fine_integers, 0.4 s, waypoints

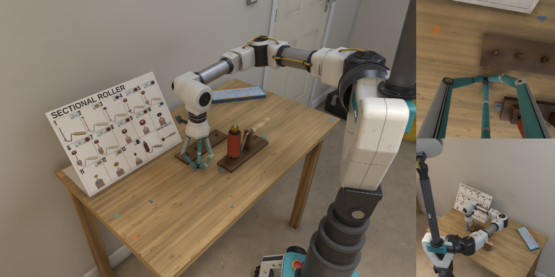R 520 -91 792, 0 0 -100, -74 -68 0, 11, tips 0 -12 198, 10 6 199, -10 6 198. Base. Camera 240 731 1555, 23 -77 -59, -96 -29 1
52003,-9122,79202,-28749,12643,-33,1138,0,-1244,19847,1045,623,19878,-997,606,19842,0,0,0

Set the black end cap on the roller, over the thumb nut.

51976,-9146,80182,-28750,12644,-32,0,0,-843,19745,476,314,19708,-446,287,19656,7,-8,-1
